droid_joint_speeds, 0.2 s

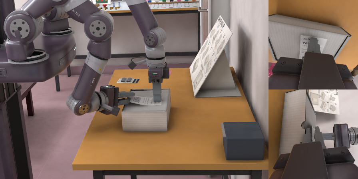R joints -5 50 73 84 -41 -101 -108, 361 -22 93, 70 70 -17, 11 13 99, 14. L joints -28 56 9 86 0 29 26, 460 -24 88, 0 0 -100, -3 -100 0, 0. Torso joints 779. Base. Camera 550 -1542 652, -11 94 -33, 99 9 -5

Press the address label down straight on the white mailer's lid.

[0.01, 0.01, -0.01, -0.01, -0.01, 0.01, 0.00, 0.85, 0.00, 0.00, 0.00, 0.00, 0.00, 0.00, 0.00, 1.00, 0.000, 0.000, 0.000, 0.00]
